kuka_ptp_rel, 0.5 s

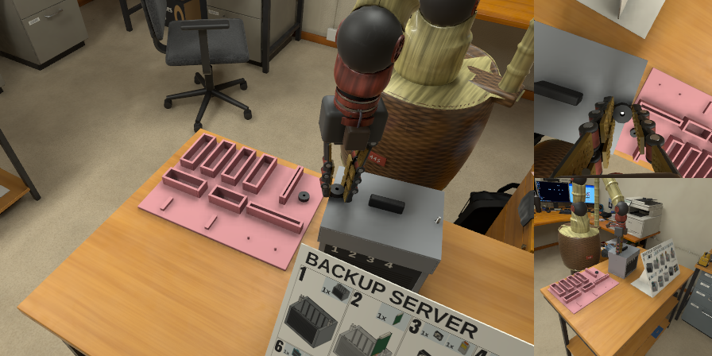R joints -7 5 32 99 0 44 -35, 533 61 212, 0 0 -100, 67 -74 0, 24. Torso joints 251. Camera 991 269 737, -54 -43 -72, -64 77 2

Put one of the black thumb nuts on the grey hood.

PTP_REL {A1 -0.08, A2 -0.03, A3 0.03, A4 0.05, A5 -0.12, A6 -0.12, A7 57.80}
GRIP(0.0)
